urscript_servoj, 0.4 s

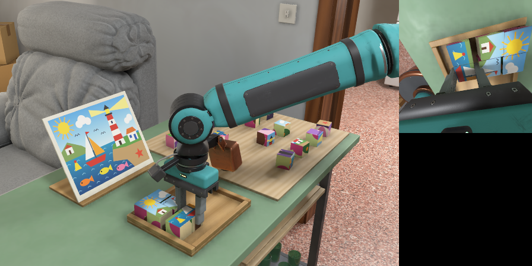R joints -40 10 100 0 69 129, 587 436 40, 0 0 -100, 100 1 0, 39. Camera 114 1014 577, 56 -72 -42, -79 -62 1
servoj([-0.6915, 0.1799, 1.7504, 0.0004, 1.2063, 2.2525])
rq_move(165)

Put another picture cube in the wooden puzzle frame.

servoj([-0.6909, 0.1811, 1.7495, 0.0004, 1.2084, 2.2522])
rq_move(130)
